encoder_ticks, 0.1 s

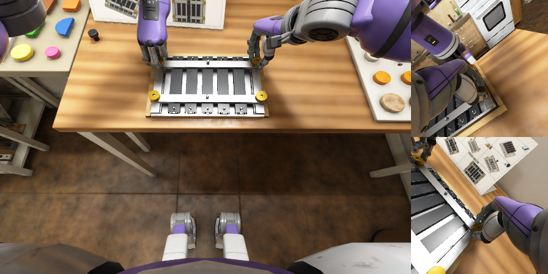R joints 109 54 -104 117 47 -53 60, 502 -138 48, 0 0 -100, 94 33 0, 18, tips 15 28 124, 24 62 125, 6 61 125, -10 43 56. L joints 109 15 -104 51 115 -108 -149, 505 127 50, 0 0 -100, 99 -11 0, 17, tips 19 -31 124, 25 -63 125, 5 -63 125, -10 -43 56. Torso joints 454. Base. Head 0 69. Camera 132 0 433, 36 0 -93, 0 -100 0
3291,2658,867,3377,2588,1448,2731,18,15,28,124,24,62,125,6,61,125,-10,43,56,3292,2214,865,2633,3359,818,354,17,19,-31,124,25,-63,125,5,-63,125,-10,-43,56,454,0,0,2048,2047,2830

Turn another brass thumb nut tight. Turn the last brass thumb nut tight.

3276,2642,885,3395,2546,1371,2838,3,19,59,112,22,50,121,6,48,119,-10,42,56,3293,2214,864,2639,3356,818,352,2,7,-58,112,22,-51,121,6,-49,119,-10,-42,56,454,0,0,2048,2047,2830
